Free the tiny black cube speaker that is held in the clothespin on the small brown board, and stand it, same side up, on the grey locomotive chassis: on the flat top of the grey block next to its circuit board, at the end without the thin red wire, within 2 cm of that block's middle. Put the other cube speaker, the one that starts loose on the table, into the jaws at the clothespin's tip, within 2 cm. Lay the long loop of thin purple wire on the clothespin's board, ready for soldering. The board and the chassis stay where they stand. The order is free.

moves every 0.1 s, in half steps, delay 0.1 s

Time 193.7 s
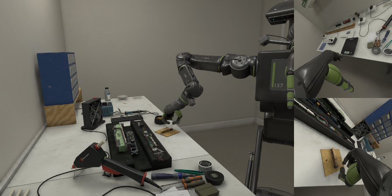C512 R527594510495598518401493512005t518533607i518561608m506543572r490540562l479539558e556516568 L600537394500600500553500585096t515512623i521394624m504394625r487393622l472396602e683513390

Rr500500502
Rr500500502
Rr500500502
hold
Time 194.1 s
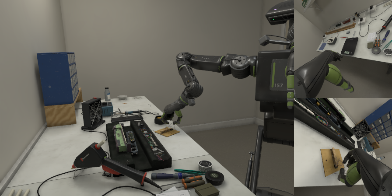C512 R527594510495598518401493512008t518531606i518564608m506543574r490540565l478539559e556516568 L600537394500600500553500585096t515512623i521394624m504394625r487393622l472396602e683513390

hold
R502486500
R504474501
R504462501
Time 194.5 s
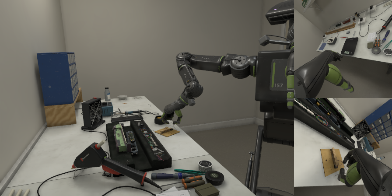C512 R527593510495598518401493512008t518531606i518564608m506543574r490540566l478539559e556516568 L600537394500600500553500585096t515512623i521394624m504394625r487393622l472396602e683513390

R504448501
R512430503
R522418504
R530414504
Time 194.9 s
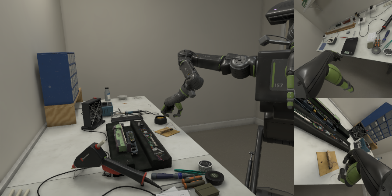C512 R528582511495598518401493512008t518531606i518564608m506543574r490540566l478539559e559512572 L600537394500600500553500585096t515512623i521394624m504394625r487393622l472396602e683513390

R532416504
R530428504
R524444502
R514468502
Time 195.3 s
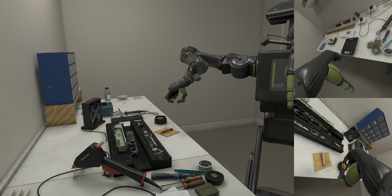C512 R534564512495598518401493512008t518531606i518564608m506543574r490540566l478539559e563508576 L600537394500600500553500585096t515512623i521394624m504394625r487393622l472396602e683513390

R506488500
hold
hold
R502498500
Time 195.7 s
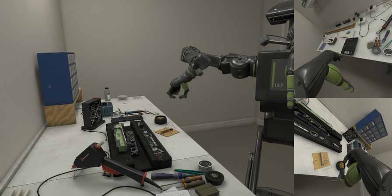C512 R536561512495598518401493512008t518531606i518564608m506543574r490540566l478539559e564508576 L600537394500600500553500585096t515512623i521394624m504394625r487393622l472396602e683513390

hold
R500506502498492500500t500501500i500499500e512500509
R494522507497478497500t500504499i500496499m500500498r500500498l501500498e536482530
R491532512495468497500t500501500i500499500m500501500r499500500l501500500
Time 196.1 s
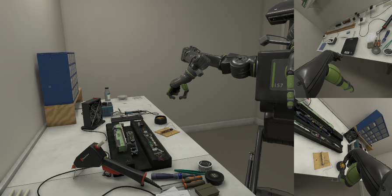C512 R535562512495598517400494508007t518531606i518563608m506543574r490540566l478539559e565508577 L600537394500600500553500585096t515512623i521394624m504394625r487393622l472396602e683513390

R492534514493466496500t500503499i500497499m500500499r500500499l500500499
R493534513493466496500t500499500i500499500m500500501r500500501l500500501
R491536512492466498500t500501499i500497499m500500499r500500499l500500499
R491536510492464498500t500499500i500499500m500500501r500500501l500500501
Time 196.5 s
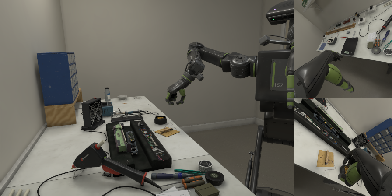C512 R533570514495599511402497482004t518533605i518560607m507543573r490540565l479539559e576502584 L600537394500600500553500585096t515512623i521394624m504394625r487393622l472396602e683513390

R491534510493464496500t500502499i500497499m500500499r500500499l500500499
R491534512493466496500t500500501i500501501m500500501r500500501l500500501
R491536512493466496500
R491536510493466496500
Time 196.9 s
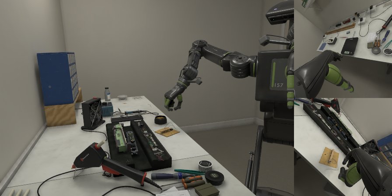C512 R531579517495600505410498457002t518534605i518559607m507543573r490540565l478539559e584499588 L600537394500600500553500585096t515512623i521394624m504394625r487393622l472396602e683513390

R492534508493464496500
R494536507492470498500
R495538505494478499500
R497538503496486499500
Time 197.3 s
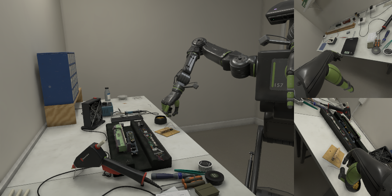C512 R529587519497600499423497437003t518534606i518560608m507543574r490540566l478539559e583496587 L600537394500600500553500585096t515512623i521394624m504394625r487393622l472396602e683513390

R500536502
R500528500
R502520499
R502514499
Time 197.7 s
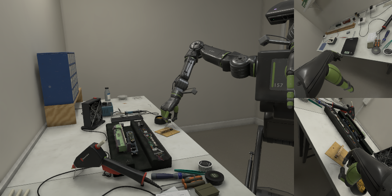C512 R528595519498600497425496433003t518534606i518560608m507543574r490540566l478539559e580501586 L600537394500600500553500585096t515512623i521394624m504394625r487393622l472396602e683513390

hold
hold
hold
R502498500
R502500500t500504500i500495500
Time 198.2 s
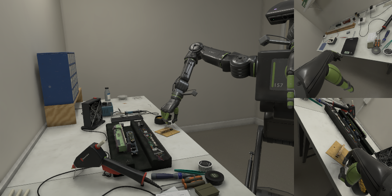C512 R528597519498600498425497434003t518534606i518560608m507543574r490540566l478539559e579503587 L600537394500600500553500585096t515512623i521394624m504394625r487393622l472396602e683513390

hold
Rt500504500i501495500
Ri501495500
Ri501495500
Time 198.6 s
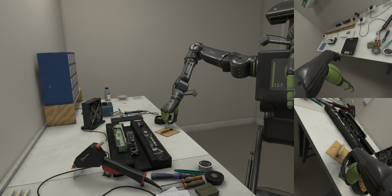C512 R528597519497600498425496434000t518538606i519555608m507543574r490540566l478539559e579503587 L600537394500600500553500585096t515512623i521394624m504394625r487393622l472396602e683513390

Rt500501500
Rt500503500i501495498
R502494500t500504500i500496498
R500488498502502500500t500504500
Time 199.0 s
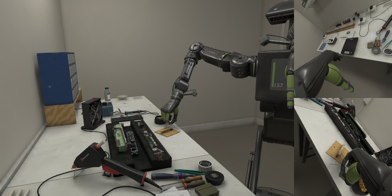C512 R528597519498600498425497434000t518539607i520550608m507543574r490540566l478539559e579503587 L600537394500600500553500585096t515512623i521394624m504394625r487393622l472396602e683513390

R497474495502514500500t500502500i500499499
R493464494504526501500t501502498i501497498e515516514
R492460490503532503500t501505497i501494496m500500498r500501498l501500498e509524513
R489460487503536503500t501507496i501492495m500500497r500500497
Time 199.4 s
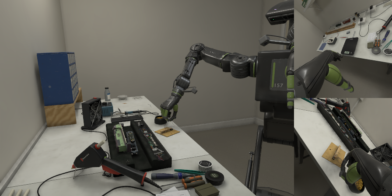C512 R527591518497600500417497444000t517540607i519551608m507543574r490540566l478539559e581504588 L600537394500600500553500585096t515512623i521394624m504394625r487393622l472396602e683513390

R484462483504538501500m500500497r500500497l501500497
R480466480504536501500m500500497r500500497
R477472478505536503500m500500497r500500497l500500498
R474478473505536503500m500500497r500500497l500500498
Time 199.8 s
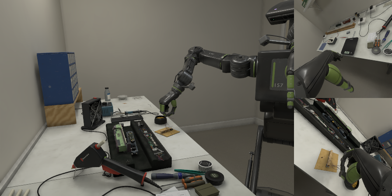C512 R523584515496600503405497469000t518540607i523549608m507544570r490540562l479540556e578508587 L600537394500600500553500585096t515512623i521394624m504394625r487393622l472396602e683513390

R472484472504538501500m500500497r500500497l500501498
R472490472504536501500m500500497r500501497l500501498
R476494473506532501500m500500497l500501498
R481498479504526501500m500500497r500501498l500501498
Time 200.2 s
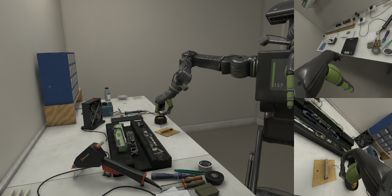C512 R516581509497600507400497496000t518540607i523549608m507544566r490541558l479541553e566514579 L600537394500600500553500585096t515512623i521394624m504394625r487393622l472396602e683513390

R490498489502514500500m500501498l500501498
R499498498501504502500r499501499
Rm500501499
Rr500501499
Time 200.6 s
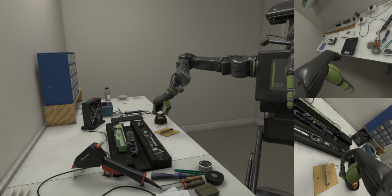C512 R514581507497600509400496506000t518540607i523549608m507544563r490542557l478542551e560518574 L600537394500600500553500585096t515512623i521394624m504394625r487393622l472396602e683513390

Rr500502499
hold
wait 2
R506504500500516500500
R509514498500530500500
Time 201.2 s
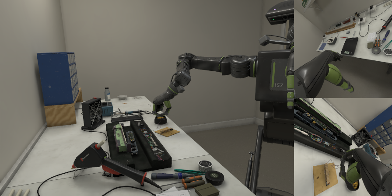C512 R514581507497600509400496505000t518540607i523549608m507545563r490543556l478542551e560518574 L600537394500600500553500585096t515512623i521394624m504394625r487393622l472396602e683513390

R511518497500534500500
R515518500500532500500
R520518501500520500500
R526520503
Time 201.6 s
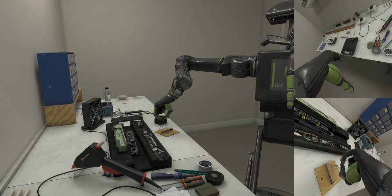C512 R516585506499600509404497529000t518540607i523549608m507545563r490543556l478542551e555521568 L600537394500600500553500585096t515512623i521394624m504394625r487393622l472396602e683513390

R528522503
R526522503
R523524500
R518524501
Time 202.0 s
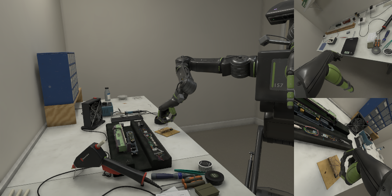C512 R521590507500600509405497531000t518540607i523549608m507545563r490543556l478542551e554521567 L600537394500600500553500585096t515512623i521394624m504394625r487393622l472396602e683513390

R512518501
R510512501
R508506500
hold
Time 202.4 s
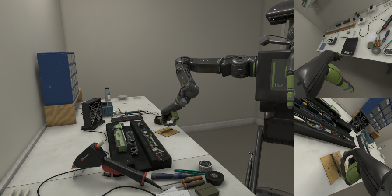C512 R524595507500600509405497531000t518540607i523549608m507545563r490543556l478542551e554522566 L600537394500600500553500585096t515512623i521394624m504394625r487393622l472396602e683513390

hold
Ri498495496
Rt500503497i498499497m500499503r500499502l500499501
Rt499495499i496507499m500499506r500498505l500499503
Rt500490501i496514500m500499510r500496507l501497506
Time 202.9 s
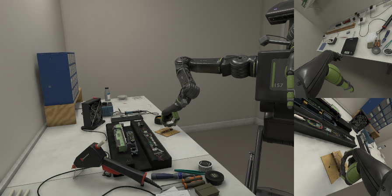C512 R524596507500600509405497531000t518540606i522550607m507544564r490543557l478541552e554522566 L600537394500600500553500585096t515512623i521394624m504394625r487393622l472396602e683513390

Rt500488502i497514501m500500509r500498507l501498507
Rt500493502i498508501
Rt500498500r500500502
R502498500t500500499r500500502
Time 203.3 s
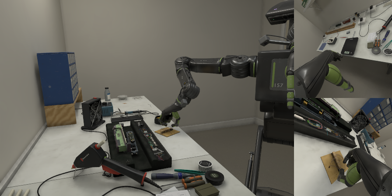C512 R524595507500600509405497531010t517529607i518564608m507544574r490540565l479539559e554522566 L600537394500600500553500585096t515512623i521394624m504394625r487393622l472396602e683513390

R502496500r500500501
R502486500
R502472500
R502454500
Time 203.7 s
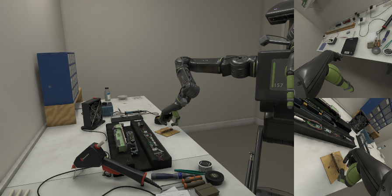C512 R524594507500600509405497531010t518529606i518564608m507544575r490540566l479539559e554522566 L600537394500600500553500585096t515512623i521394624m504394625r487393622l472396602e683513390

R504436501
R506416501
R507406504
R507412504
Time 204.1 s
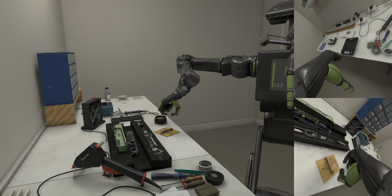C512 R525579507500600509405497531010t517529606i518564608m507544575r490540566l479539559e556520569 L600537394500600500553500585096t515512623i521394624m504394625r487393622l472396602e683513390

R505430503e506504510
R504460501
hold
R502498500
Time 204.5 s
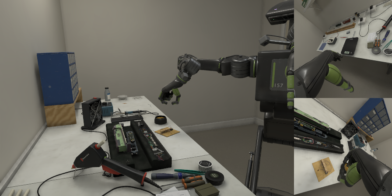C512 R525567508500600509405497531010t517529606i518564608m507544575r490540566l479539559e558520571 L600537394500600500553500585096t515512623i521394624m504394625r487393622l472396602e683513390

hold
hold
hold
hold
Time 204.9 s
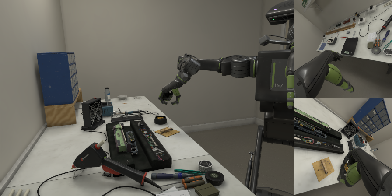C512 R525567508500600509405497531010t517529606i518564608m507544575r490540566l479539559e558520571 L600537394500600500553500585096t515512623i521394624m504394625r487393622l472396602e683513390

hold
hold
hold
